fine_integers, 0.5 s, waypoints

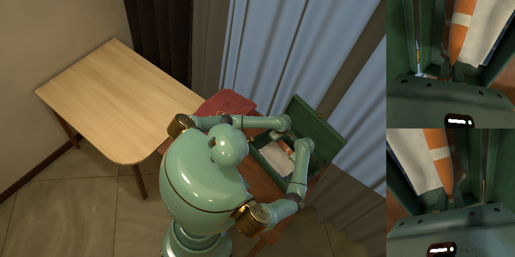R 585 -86 116, 21 1 -98, 98 0 21, 13. L 584 70 121, 21 0 -98, -98 1 -21, 8. Base. Camera -325 -385 1615, 31 44 -84, 83 -56 2
58476,-8645,11623,21131,21086,2368,1340,58379,7032,12094,-21000,21169,-2233,831,0,0,0

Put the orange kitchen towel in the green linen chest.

54477,-8611,8538,21663,21629,1318,668,54162,7119,8664,-21568,21708,-1255,411,17,-13,-1
